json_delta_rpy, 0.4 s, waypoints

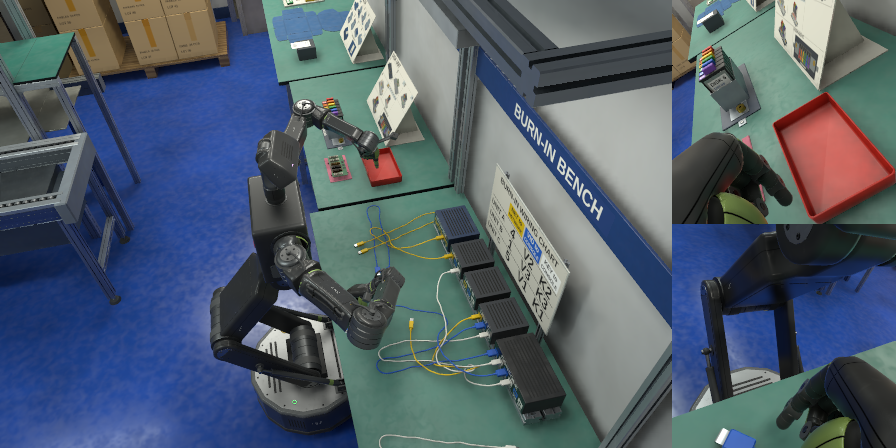R 205 -227 52, -23 -20 -95, -66 75 0, 14, tips 15 27 124, 15 67 126, 6 44 74, -10 41 66, -22 39 59. L 430 402 172, 17 1 -99, 0 -100 -1, 11, tips 15 -28 125, 15 -66 125, 6 -43 74, -10 -40 66, -21 -39 60. Base. Camera 85 -1245 1498, 7 71 -70, 98 -17 -8

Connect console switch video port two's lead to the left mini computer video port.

{"right": {"position": {"x": -19.0, "y": -15.5, "z": -31.1}, "rotation": {"roll": 0.1, "pitch": 0.0, "yaw": 0.0}, "grip": 0.20, "thumb": {"thumb_x": 0.1, "thumb_y": -3.6, "thumb_z": 0.0}, "index": {"index_x": -0.5, "index_y": 3.6, "index_z": 0.0}, "ring": {"ring_x": 0.0, "ring_y": 0.0, "ring_z": 0.1}, "little": {"little_x": 0.2, "little_y": 0.1, "little_z": 0.0}}, "left": {"position": {"x": -0.3, "y": -0.4, "z": 0.2}, "thumb": {"thumb_x": -0.1, "thumb_y": 0.0, "thumb_z": 0.0}, "index": {"index_x": -0.1, "index_y": 0.3, "index_z": -0.1}, "middle": {"middle_x": -0.1, "middle_y": -0.1, "middle_z": -0.3}, "ring": {"ring_x": 0.0, "ring_y": -0.1, "ring_z": -0.8}, "little": {"little_x": -0.1, "little_y": 0.0, "little_z": -0.2}}, "base": {"forward": -0.1, "left": -0.2, "turn_left": 0.0}}
